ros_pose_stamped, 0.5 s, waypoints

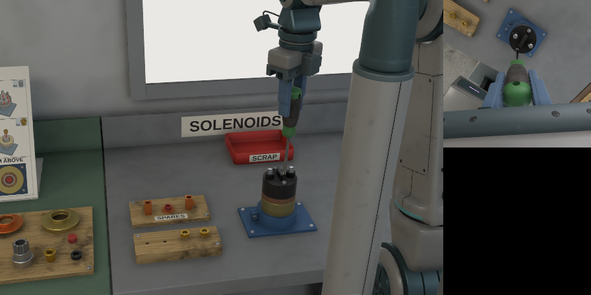R 458 118 284, 1 0 -100, 70 -71 0, 31. Base. Camera -546 326 730, 88 -7 -47, -6 -100 3
pose: {position: {x: 0.4583, y: 0.1183, z: 0.2843}, orientation: {x: -0.925, y: -0.380, z: -0.003, w: 0.000}}
gripper: {position: 0.0315}
base: {forward: 0.0000, left: 0.0000, turn_left: 0.000}

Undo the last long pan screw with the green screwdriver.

pose: {position: {x: 0.4586, y: 0.1177, z: 0.2849}, orientation: {x: -0.983, y: 0.182, z: 0.001, w: 0.001}}
gripper: {position: 0.0218}
